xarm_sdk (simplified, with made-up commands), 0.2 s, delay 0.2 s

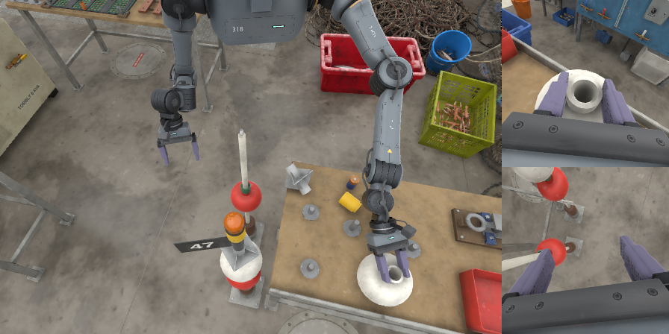R 410 -300 987, 43 4 -90, 10 -100 0, 94. L 845 300 978, 88 14 -46, 15 -99 0, 47. Base. Camera 953 -97 1808, -51 3 -86, 9 100 -1
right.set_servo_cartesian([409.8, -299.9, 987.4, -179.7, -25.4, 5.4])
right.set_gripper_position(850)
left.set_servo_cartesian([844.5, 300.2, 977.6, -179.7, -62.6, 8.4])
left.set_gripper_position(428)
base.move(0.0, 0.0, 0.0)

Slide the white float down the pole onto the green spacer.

right.set_servo_cartesian([410.2, -299.8, 987.8, -179.8, -25.4, 5.4])
left.set_servo_cartesian([821.9, 275.4, 1044.4, -179.7, -62.6, 4.2])
left.set_gripper_position(339)
base.move(0.0, -0.2, 0.0)
